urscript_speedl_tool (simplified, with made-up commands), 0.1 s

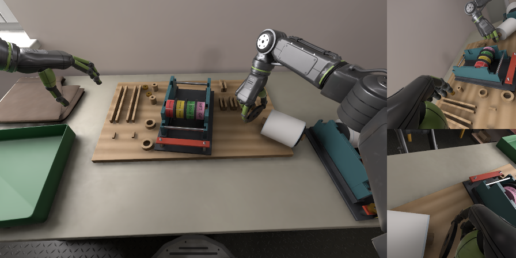R 212 468 440, 35 94 -1, -79 28 -55, 45, tips 15 6 125, 15 88 125, 6 44 63, -10 42 56, -22 41 51. L -302 325 389, 19 98 6, -69 18 -71, 84, tips 15 3 124, 21 -96 125, 4 -97 125, -13 -96 121, -27 -95 107. Base. Head 0 52. Camera 545, 0 79 62, 100 0 0

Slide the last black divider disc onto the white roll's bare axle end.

right: speedl(in_tool([0.027, 0.002, 0.029, 0.26, -0.07, -0.65]), a=5)
right: rq_move(176)
right: set_thumb([0.000, 0.000, 0.000])
right: set_index([0.000, 0.000, 0.000])
right: set_middle([0.000, 0.000, 0.000])
right: set_ring([0.000, 0.000, 0.000])
right: set_little([0.000, 0.000, 0.000])
left: speedl(in_tool([-0.004, 0.003, 0.001, 0.00, 0.00, 0.00]), a=5)
left: rq_move(31)
left: set_thumb([0.000, 0.000, 0.000])
left: set_index([0.000, 0.000, 0.000])
left: set_middle([0.000, 0.000, 0.000])
left: set_ring([0.000, 0.000, 0.000])
left: set_little([0.000, 0.000, 0.000])
set_base([0.000, 0.000, 0.00])
set_head([0.00, 0.00])
